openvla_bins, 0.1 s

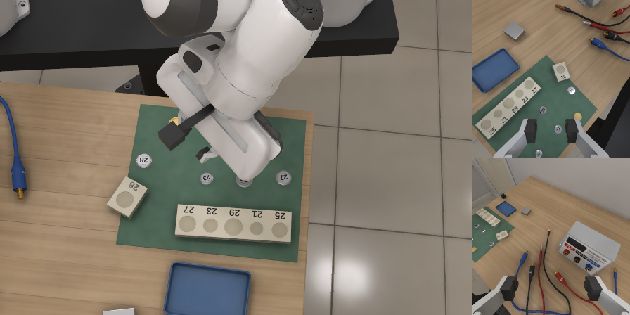R -528 -83 770, 39 84 38, -85 48 -20, 80. L -61 -23 900, -49 56 67, -65 -74 15, 34. Camera 999, 2 -38 -93

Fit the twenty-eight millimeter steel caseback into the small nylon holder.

128 128 128 128 128 128 255 115 128 140 125 132 132 108
